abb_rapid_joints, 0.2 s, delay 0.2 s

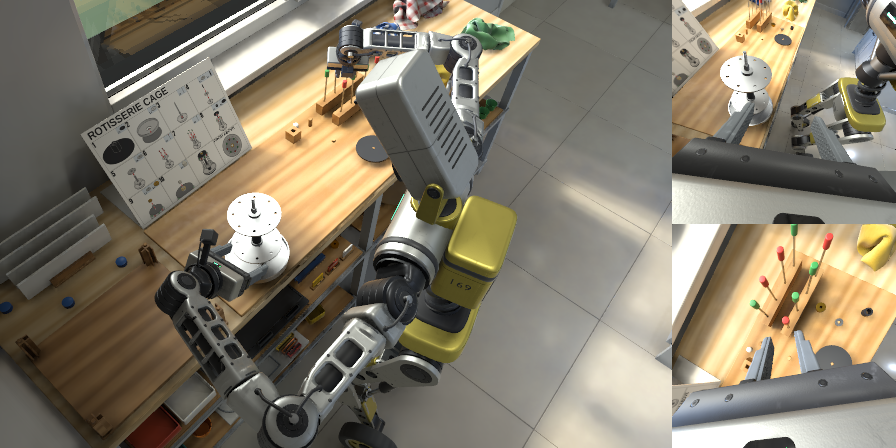R joints 121 75 -115 103 -110 93 -89, 443 -483 235, 20 -43 -88, -91 -42 0, 30. L joints 129 81 -119 108 151 -79 107, 351 237 312, -10 -81 -57, -99 13 0, 80. Torso joints 408. Base. Camera -8 722 1276, 19 -55 -81, -91 -42 7
T_ROB_R: MoveAbsJ [120.5,74.8,-115.1,102.9,-109.7,93.3,-89.5], vmax, fine, tool0;
T_ROB_R: g_MoveTo 30.1;
T_ROB_L: MoveAbsJ [128.6,80.7,-119.2,107.6,150.6,-78.9,106.6], vmax, fine, tool0;
T_ROB_L: g_MoveTo 80.0;
Set_torso [407.7];
Set_base [0.0,0.0,0.0];

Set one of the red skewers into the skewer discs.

T_ROB_R: MoveAbsJ [119.1,75.8,-116.0,103.5,-112.8,91.4,-89.1], vmax, fine, tool0;
